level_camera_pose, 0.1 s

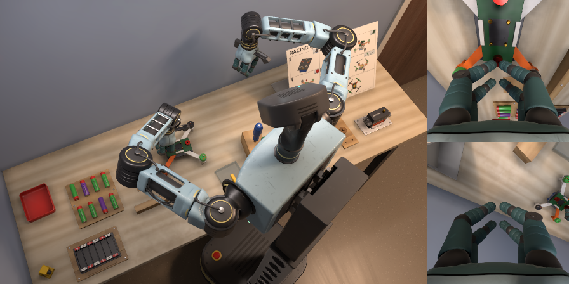R 152 1206 965, 0 100 0, -61 0 -79, 5, tips 19 -11 131, 19 10 131, -19 10 131, -19 -11 131. L -150 1409 740, -16 99 -6, 36 1 -93, 3, tips 18 9 130, 19 -10 130, -19 -11 131, -19 10 131. Base. Camera 1477, 3 88 48, 100 -3 0
R538801491500600500439500421005t500500500i500500500m500500500r500500500 L463852435484599494536501407003t500500500i500500500m500500500r500500500 B500500500

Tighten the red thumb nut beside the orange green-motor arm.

R538802492500600500439500421006m500500501r500500501 L462855435484599494532500405006t500501501i500499501m500502500r500499500
